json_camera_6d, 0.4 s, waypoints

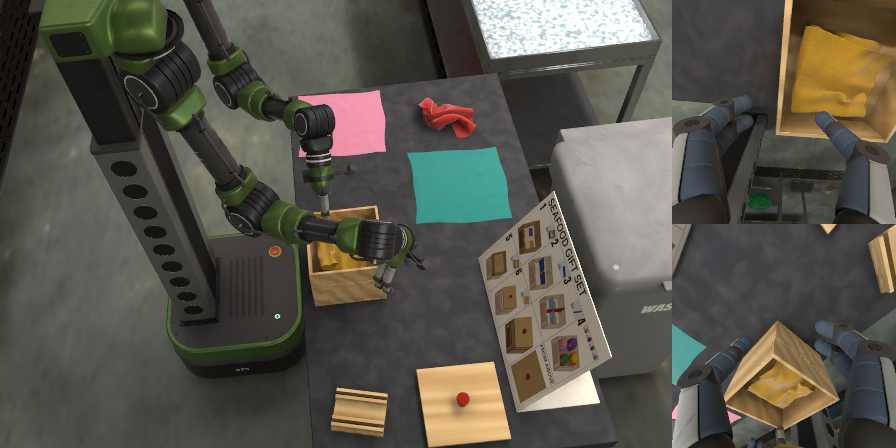R 140 113 1584, 7 58 81, -61 67 -42, 69, tips 0 -44 146, 12 42 147, -12 42 147. L -28 -48 1722, 7 58 81, 9 81 -58, 70, tips 0 44 146, 12 -43 147, -12 -43 147. Base. Camera 1566, -7 -58 -81
{"right": {"position": [0.140, 0.113, 1.584], "rotation": [0.788, 0.469, -0.398, -0.611, 0.669, -0.423], "gripper": 0.069, "thumb": [0.000, -0.044, 0.146], "index": [0.012, 0.042, 0.147], "middle": [-0.012, 0.042, 0.147]}, "left": {"position": [-0.028, -0.048, 1.722], "rotation": [0.994, -0.111, -0.004, 0.088, 0.809, -0.582], "gripper": 0.070, "thumb": [0.000, 0.044, 0.146], "index": [0.012, -0.043, 0.147], "middle": [-0.012, -0.043, 0.147]}, "base": [0.000, 0.000, 0.000]}

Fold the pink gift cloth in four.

{"right": {"position": [0.135, -0.027, 1.684], "rotation": [0.937, 0.249, -0.245, -0.344, 0.781, -0.521], "gripper": 0.070, "thumb": [0.000, -0.044, 0.146], "index": [0.012, 0.043, 0.147], "middle": [-0.012, 0.043, 0.147]}, "left": {"position": [-0.051, -0.154, 1.833], "rotation": [0.995, -0.095, -0.012, 0.072, 0.832, -0.549], "gripper": 0.070, "thumb": [0.000, 0.044, 0.146], "index": [0.012, -0.043, 0.147], "middle": [-0.012, -0.043, 0.147]}, "base": [0.000, 0.000, 0.000]}
